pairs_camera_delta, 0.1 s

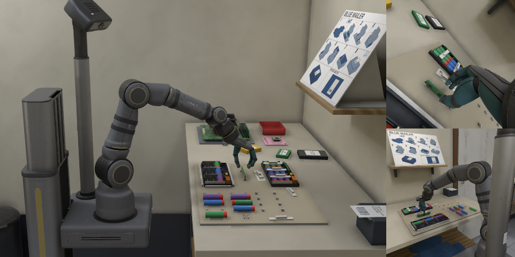R 186 134 1823, 0 96 27, 100 -1 3, 24, tips 13 21 105, 20 58 105, 6 57 105. Base. Camera 668, 1 -96 -27

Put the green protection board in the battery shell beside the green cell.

position x=-1 y=+15 z=+4 rotation rx=-0.4 ry=-0.2 rz=+0.6 grip=-9 thumb thumb_x=+0 thumb_y=+6 thumb_z=+0 index index_x=+0 index_y=-4 index_z=+1 middle middle_x=+0 middle_y=-5 middle_z=+1 | base forward=+0 left=+0 turn_left=+0.0
